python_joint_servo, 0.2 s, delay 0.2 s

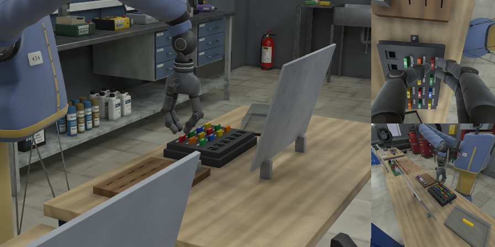R joints 120 28 -117 117 -66 19 11, 660 -82 91, -3 2 -100, -97 25 3, 11, tips 0 -18 176, 15 16 178, -15 16 178. Torso joints 598. Base. Camera 1141 -1853 624, -25 93 -27, 97 26 1
arm.servo_j([2.091, 0.488, -2.046, 2.043, -1.159, 0.332, 0.197])
arm.gripper.move(0.011)
arm.move_thumb(0.000, -0.018, 0.176)
arm.move_index(0.015, 0.016, 0.178)
arm.move_middle(-0.015, 0.016, 0.178)
torso.move(0.598)
base.move(0.000, 0.000, 0.000)

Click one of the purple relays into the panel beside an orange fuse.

arm.servo_j([2.099, 0.520, -2.055, 2.050, -1.168, 0.332, 0.168])
arm.gripper.move(0.034)
arm.move_thumb(0.000, -0.029, 0.176)
arm.move_index(0.015, 0.028, 0.178)
arm.move_middle(-0.015, 0.028, 0.178)
